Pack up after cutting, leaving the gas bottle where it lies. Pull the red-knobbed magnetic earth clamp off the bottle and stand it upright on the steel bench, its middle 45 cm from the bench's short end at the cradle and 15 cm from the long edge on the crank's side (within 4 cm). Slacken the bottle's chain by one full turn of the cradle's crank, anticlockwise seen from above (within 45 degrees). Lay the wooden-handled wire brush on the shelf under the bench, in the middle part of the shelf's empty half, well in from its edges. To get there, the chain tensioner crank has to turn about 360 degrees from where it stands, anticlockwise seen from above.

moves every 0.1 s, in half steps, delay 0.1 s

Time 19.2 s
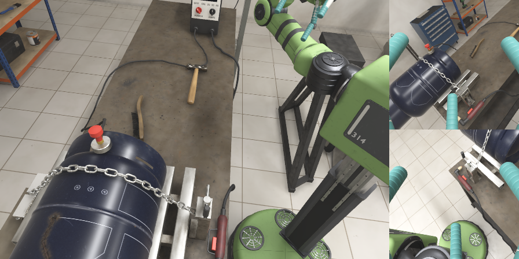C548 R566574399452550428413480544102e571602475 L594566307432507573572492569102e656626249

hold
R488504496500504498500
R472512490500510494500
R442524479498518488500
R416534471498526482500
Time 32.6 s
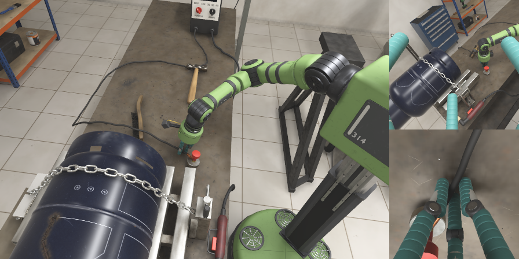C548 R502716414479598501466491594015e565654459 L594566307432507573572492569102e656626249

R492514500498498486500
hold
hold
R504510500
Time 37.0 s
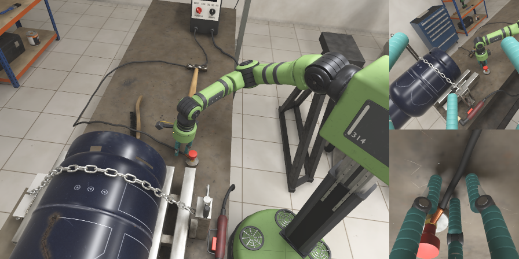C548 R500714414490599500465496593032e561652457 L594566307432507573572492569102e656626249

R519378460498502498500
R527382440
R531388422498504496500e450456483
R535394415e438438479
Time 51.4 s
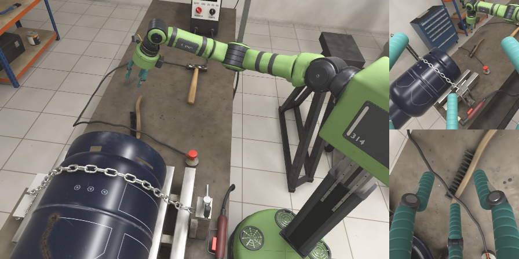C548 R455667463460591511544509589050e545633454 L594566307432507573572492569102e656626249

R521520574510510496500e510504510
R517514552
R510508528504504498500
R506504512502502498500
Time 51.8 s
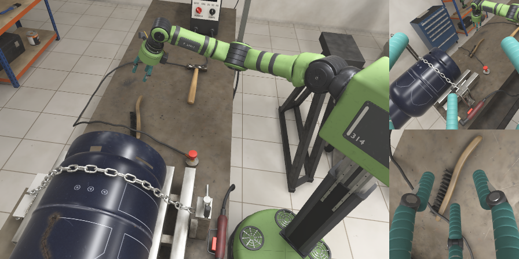C548 R459671476463591517549504587050e547634456 L594566307432507573572492569102e656626249

hold
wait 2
R500500500
R500506500 L500506500
R498518500e498518498 L500518500e500518500
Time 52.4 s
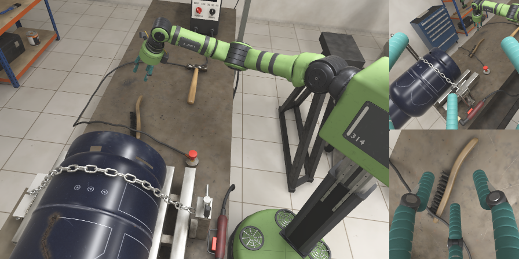C548 R459671477464591518549503587050e548634456 L594566307432507573572492569102e656626249

R500536500e498536498 L500536500e500536500
R500552500e500552498 L500552500e500552500
R500562500e502556500 L498562500e504560502
R498560500e502554500 L498560500e504560502
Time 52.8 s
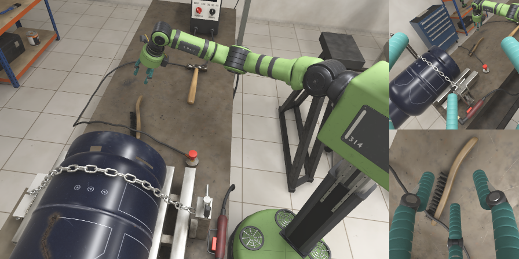C548 R459676477464591518549503587050e548639456 L594571307432507573572492569102e657631249

R500556500e500552500 L500556500e502556500
R500550500e500552500 L502552500e500552500
R500550500e500552500 L500552500e500550500
R500550500e500552500 L500550500e498550500
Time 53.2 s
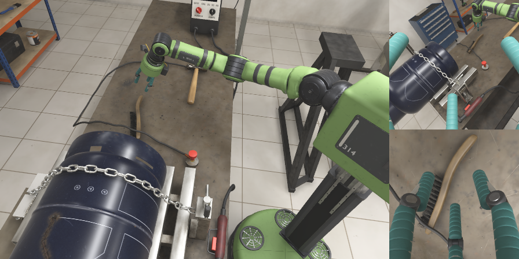C548 R459686477464591518549503587050e548648456 L594581307431507573572492569102e657641249

R500550500e500550500 L498550500e498550500
R500548500e500548500 L500548500e500548500
R500548500e500548500 L500548500e500548500
R500544500e500548500 L502544500e500546500
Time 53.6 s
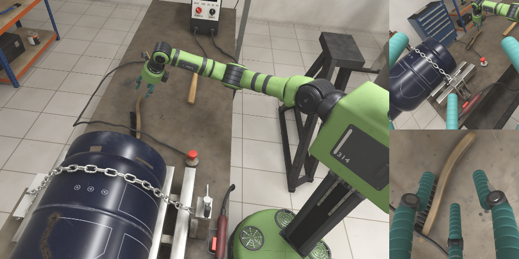C548 R459694477464591518549503587050e548657456 L594589307432507573572492569102e657649249

R500536500e498544502 L500536500e494538498
R500522500 L500522500
hold
R500502500
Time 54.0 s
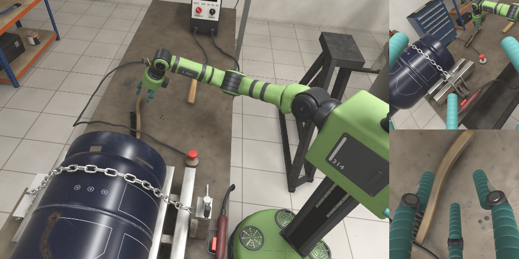C548 R459701477463591518549503587050e548664456 L594596307432507573572492569102e656656249

hold
hold
hold
R490524498500502502500
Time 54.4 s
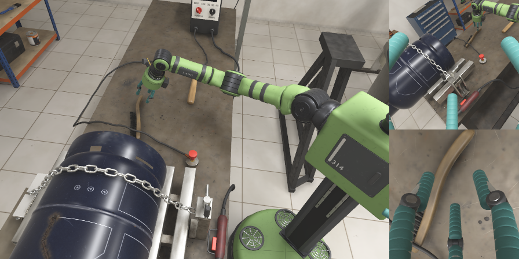C548 R459701477463591518549503587050e548664456 L595596307432507573572492569102e656656249

R480546498500504504496
R472566500500504506500
R470566502500504506500
R474558504
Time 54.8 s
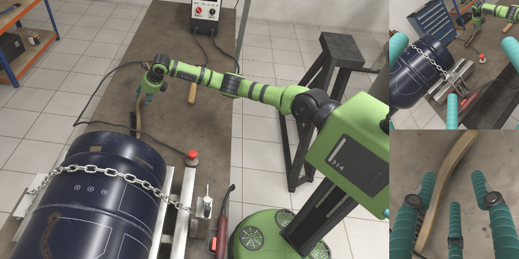C548 R457707476462591518551504586046e546666454 L595596307432507573572492569102e656656249

R480548504500500504490
R488530504500500502500
R494518502500500502483
R498510502
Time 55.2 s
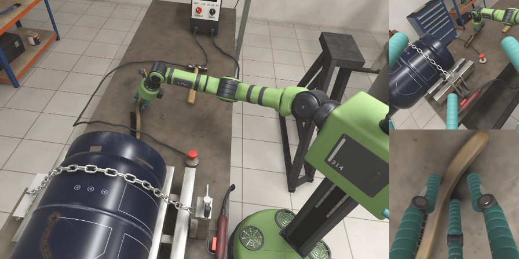C548 R453715477461590518551505586036e544667450 L594596307432507573572492569102e656656249

R500514502
R502516502500500498490
R502516502500500498490
R502516502500500496490
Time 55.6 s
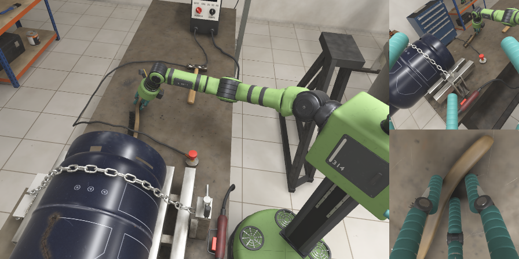C548 R453715477459589519551505586030e543667450 L595596307432507573572492569102e656656249

hold
hold
hold
hold
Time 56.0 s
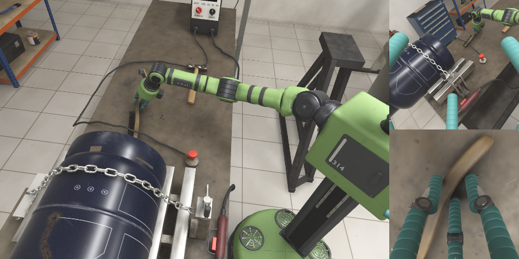C548 R453715477459589519551505586030e543667450 L595596307432507573572492569102e656656249

hold
R504500504
R508488512500502498500
R521484534500508498500
R535484561500514500500e522496532
R547486579500520500500e529498534
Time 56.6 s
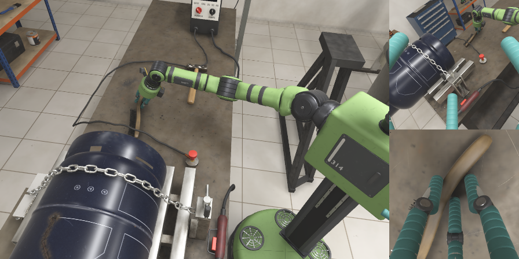C548 R454714480461590520553505584029e544666452 L594596307432507573572492569102e656656249

R553490589500524500500
R553492591500524500490
R553496589500524500500
R545496579500520500500
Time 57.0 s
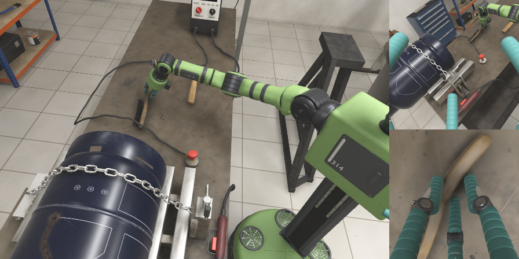C548 R463712494464590524564505577028e549666457 L594596307432507573572492569102e656656249

R537496563500516500500
R523498538500510500478
hold
hold
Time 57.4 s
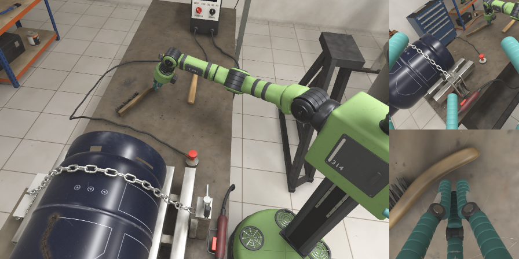C548 R469711504466590527570505571002e552664461 L595596307432507573572492569102e656656249

hold
hold
R500500500
hold
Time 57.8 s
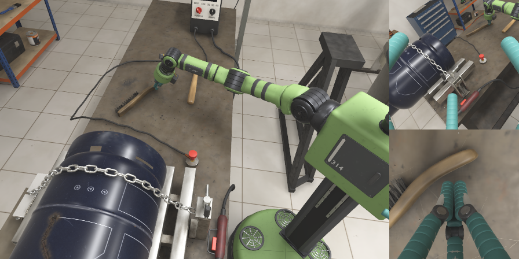C548 R469712505466590528570505571002e552665461 L594596307432507573572492569102e656656249

R498494502500502504500
R492480506498506510500
R480470506498514520500
R462468501498520530500
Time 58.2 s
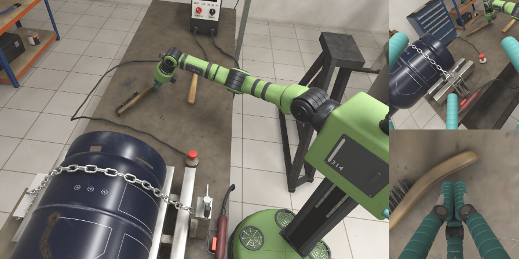C548 R468710505464589528571507570002e553665461 L594596307432507573572492569102e656656249

R444478495497524536500
R430492489497526538500
R428502487497524536500e482500482
R438508487498520532500
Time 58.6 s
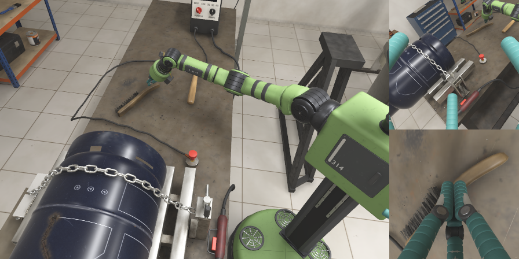C548 R459707504451581532577523559002e552666460 L595596307432507573572492569102e656656249

R456514491500514524500
R472522496500508514500
R484534500500504506500
R490538502
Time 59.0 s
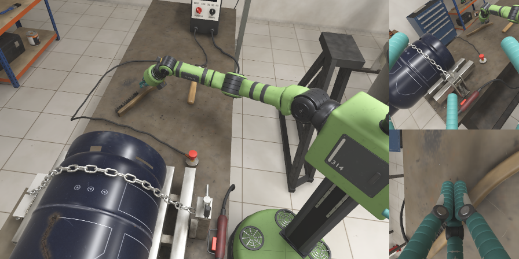C548 R452709503444574536578534552002e549667457 L594596307432507573572492569102e656656249

R502536498498502500500
R520524488494504496500
R540512481490506492500
R552506475486508488500
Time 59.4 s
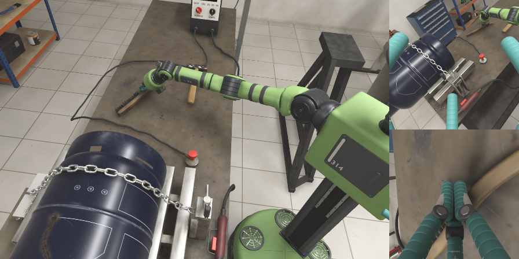C548 R452714502445575536579534550002e548668455 L594596307432507573572492569102e656656249

R556502473484508488500
R554502471484510488500
R556500469484510488500
R556500471484510488500
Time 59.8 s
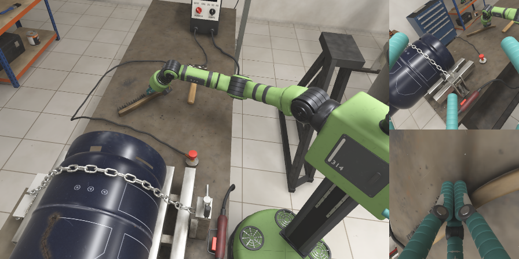C548 R461715497452582532584533544002e556672461 L594596307432507573572492569102e656656249

R556500471484508488500
R552500473486508490500
R542490479488506492500
R522470488
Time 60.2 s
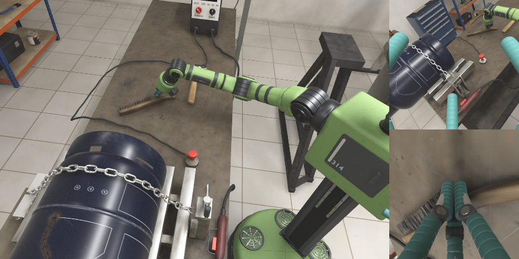C548 R471715493458587527588531537002e562675463 L594596307432507573572492569102e656656249

R506452496494504496510
R498448496494508496505
R502456490488516496513
R506472486482526494500
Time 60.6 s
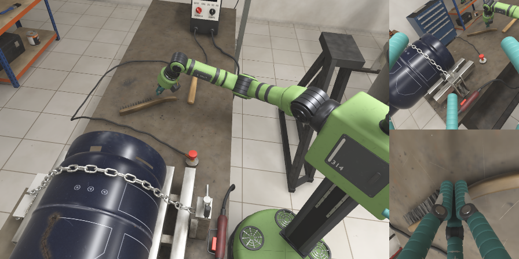C548 R473708491461589525590530532004e562673464 L594596307432507573572492569102e656656249

R510482482478532494522
R512490480476536494500
R514492476474536494510
R514494476474538492500
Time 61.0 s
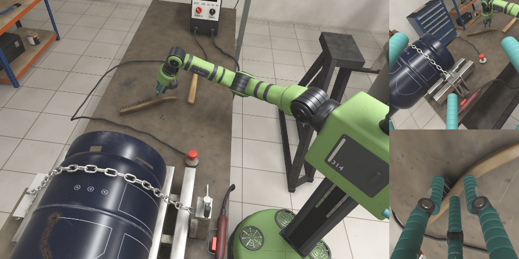C548 R474705488468593520595530512029e559670464 L594596307432507573572492569102e656656249

R514492476474536492511
R512490478474536494500
R512492480476532494505
R510494484482526496500
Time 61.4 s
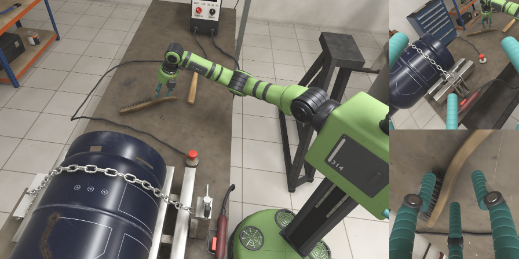C548 R476703485475596511596526487049e556668462 L594596307432507573572492569102e656656249

R506496488488516496500
R502498494494508498500
hold
R500500500
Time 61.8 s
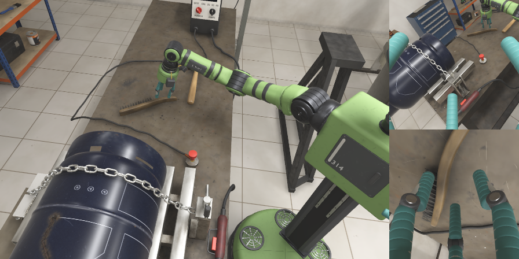C548 R477703483478597507594523476050e555667462 L594596307432507573572492569102e656656249

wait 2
R498512504500492500500
R496524510500484500496
R494538516500476500500
R494542518500472500500
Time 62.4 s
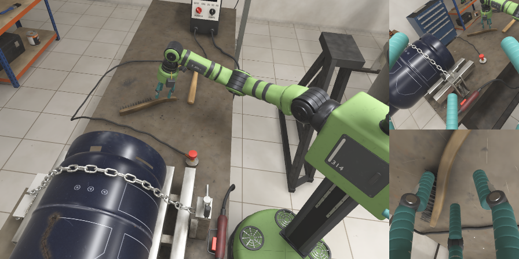C548 R477704483478597506595522479048e555667462 L594596307432507573572492569102e656656249

R492544514500478500500
R492542510500486500500
R490542504
R490540504e490510486
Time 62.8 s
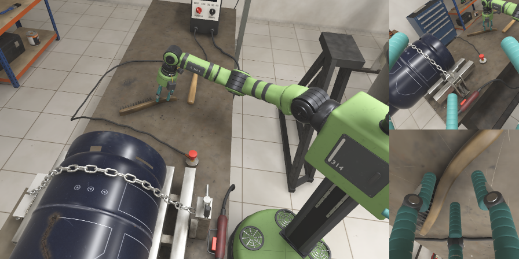C548 R476711486478598503597522492046e554667461 L594596307432507573572492569102e656656249

R494530502
R496518500
hold
R500502500502500500490
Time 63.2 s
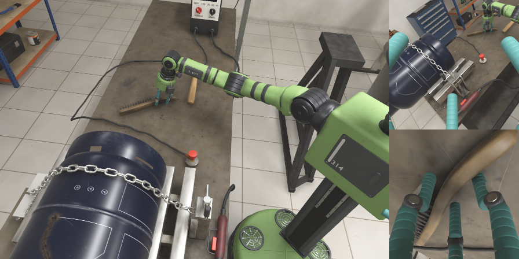C548 R475717486478598502597522492046e552668459 L594596307432507573572492569102e656656249

hold
R498504500
hold
R498502500500500502484
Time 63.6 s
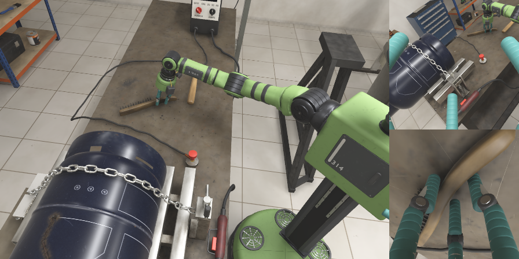C548 R475717486478598503597522493036e552668459 L594596307432507573572492569102e656656249

R498504500
hold
hold
hold
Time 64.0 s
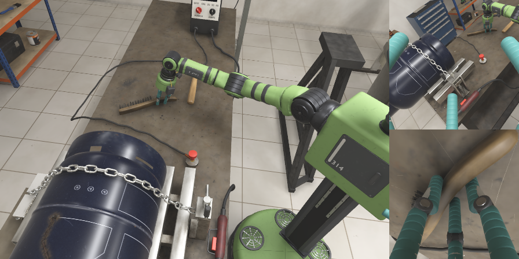C548 R475717486477597503597523493029e553669459 L595596307432507573572492569102e656656249

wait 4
R500488500
R500468500
R502442500
R506420498500498502500
R520400492498494508500
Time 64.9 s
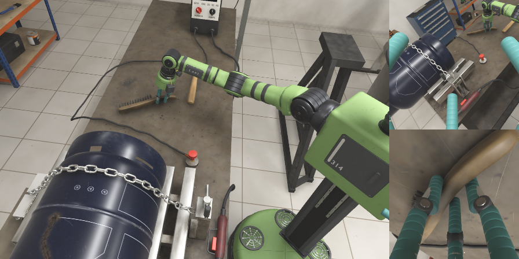C548 R475713486478597503597523493029e553667460 L594596307432507573572492569102e656656249

R536392489498490514500
R562400483498484522500e562546527
R584422481498480528500e590562531
R600452479495476534500e618572534
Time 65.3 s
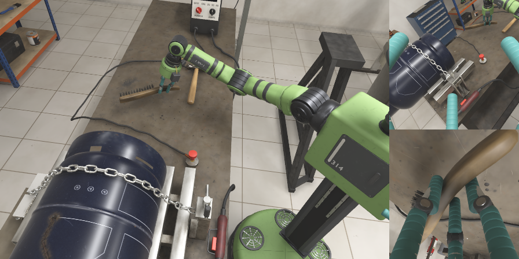C548 R479696484471596501596529497029e558669464 L594596307432507573572492569102e656656249

R608476480493474536500e638570530
R612498478491474536500e650568520
R616510476491474534500e646570500
R620520480492474530500e646564488
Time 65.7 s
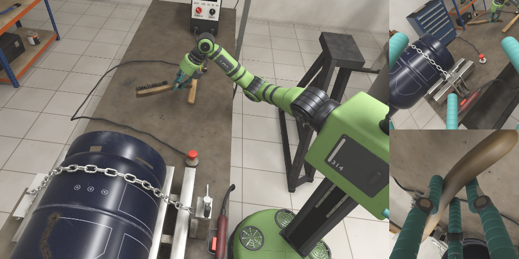C548 R496690481453588493587548510029e578680469 L594596307432507573572492569102e656656249

R626526484492474526500e642556476
R632528492492476520500e632546468
R634528498494478514500
R636528504496480508500e617518466
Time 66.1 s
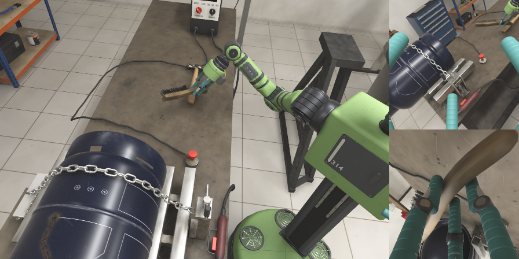C548 R517694478441579482577561519029e602690466 L594596307432507573572492569102e656656249

R634530508498480502500e618500470
R634530512500482498500
R634528518500484496500
R634528520502484494500
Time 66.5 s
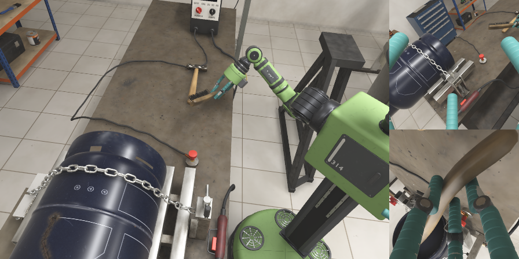C548 R539698479441577475572564527029e622692460 L594596307432507573572492569102e656656249

R634530524504486492500
R634530526506486488500
R634530528508488486500e566480469
R632528530510488486500e560478473
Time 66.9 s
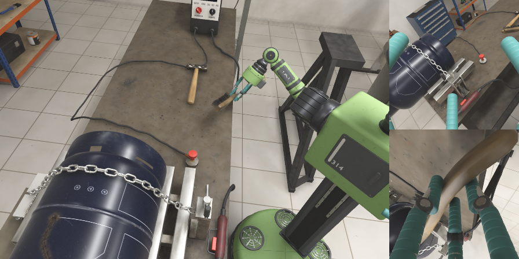C548 R562703483447580472572560535029e636690455 L594596307432507573572492569102e656656249

R624526530510490486500e554478473
R606522526508490486500e544478479
R582516519506494488500
R550510513504496492500
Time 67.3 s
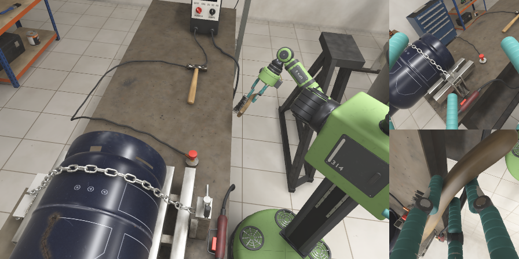C548 R583708488455585473574552543029e645686450 L594596307432507573572492569102e656656249

hold
hold
R500500500
hold
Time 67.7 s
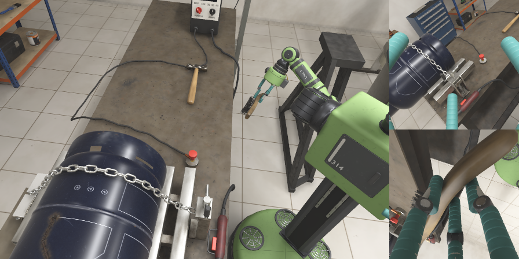C548 R589709489459587474575549545029e648684449 L594596307432507573572492569102e656656249

hold
R500502500 L500504500
R500508500e500510500 L500510500e500510500
R500518500e500518500 L500518500e500518500
R500526500e500528500 L500526500e498526500
R500532498e500536500 L500532500e498534500
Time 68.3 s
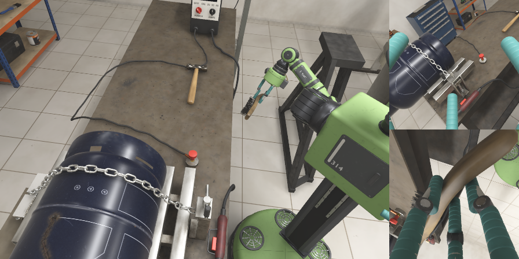C548 R589711489459587474575548545029e648686449 L594597307432507573572492569102e656657249

R500540500e500544500 L500542500e498542500
R500550500e500550500 L500550500e500550500
R500556500e500554498 L500556500e502556500
R500564500e500556496 L500564500e506562500
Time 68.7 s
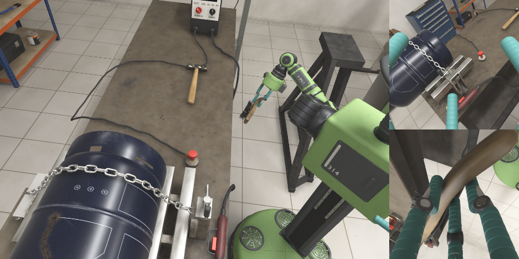C548 R589717489459587474575549545029e648692449 L594604307432507573572492569102e656664249

R500562500e500556496 L500562500e504562500
R500560500e500556498 L500560498e504560500
R500552500e500554500 L500554498e500554500
R500552500e500554500 L500552500e500552500
